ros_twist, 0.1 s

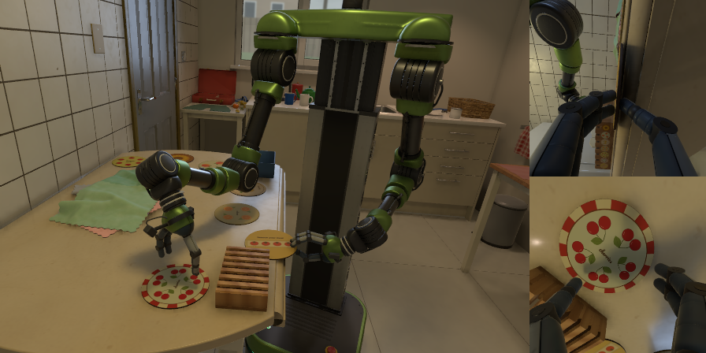R 582 -242 832, -1 0 -100, -24 -97 0, 101, tips 0 -59 146, 12 58 146, -12 58 147. L 298 -21 778, 34 -94 0, 0 0 -100, 2, tips 0 9 146, 12 -10 146, -12 -10 146. Base. Camera 1146 203 1342, -86 -35 -36, -40 92 6

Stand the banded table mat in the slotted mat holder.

right_twist: {linear: {x: 0.203, y: 0.005, z: -0.025}, angular: {x: 0.01, y: 0.00, z: 0.43}}
right_gripper: {position: 0.100}
right_thumb: {thumb_x: 0.000, thumb_y: 0.000, thumb_z: 0.000}
right_index: {index_x: 0.000, index_y: 0.000, index_z: 0.000}
right_middle: {middle_x: 0.000, middle_y: 0.000, middle_z: 0.000}
left_twist: {linear: {x: 0.000, y: 0.000, z: 0.000}, angular: {x: 0.00, y: 0.00, z: 0.00}}
left_gripper: {position: 0.000}
left_thumb: {thumb_x: 0.000, thumb_y: -0.040, thumb_z: -0.022}
left_index: {index_x: 0.000, index_y: 0.027, index_z: -0.013}
left_middle: {middle_x: 0.000, middle_y: 0.021, middle_z: -0.012}
cmd_vel: {linear: {x: 0.000, y: 0.000}, angular: {z: 0.00}}
